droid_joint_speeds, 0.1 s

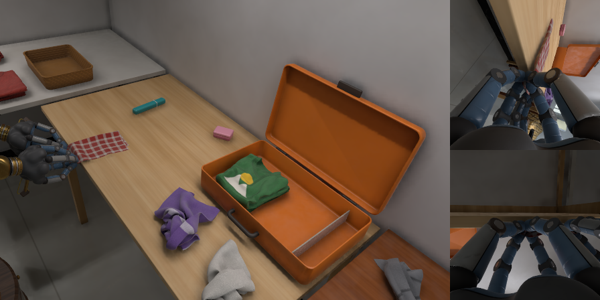R joints 81 24 -141 88 -60 -46 50, 600 -40 3, 91 12 -40, 19 74 64, 4, tips 0 -10 178, 11 -2 177, -1 14 180, -13 2 179. L joints 77 36 -139 90 -64 -25 -33, 599 57 3, 80 -44 -41, 59 49 64, 2, tips 0 9 177, 10 0 177, 0 -12 177, -10 1 177. Torso joints 499. Base. Camera 369 -1096 850, 54 58 -61, 78 -63 8

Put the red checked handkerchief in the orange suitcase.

[0.00, 0.09, 0.04, 0.24, 0.34, 0.00, -0.23, 1.00, 0.000, 0.000, 0.000, 0.000, 0.000, 0.000, 0.000, 0.000, 0.000, 0.000, 0.000, 0.000, -0.09, 0.11, 0.03, 0.20, 0.47, -0.14, -0.25, 1.00, 0.000, 0.000, 0.000, 0.000, 0.000, 0.000, 0.000, 0.000, 0.000, 0.000, 0.000, 0.000, -0.001, 0.000, 0.000, 0.00]
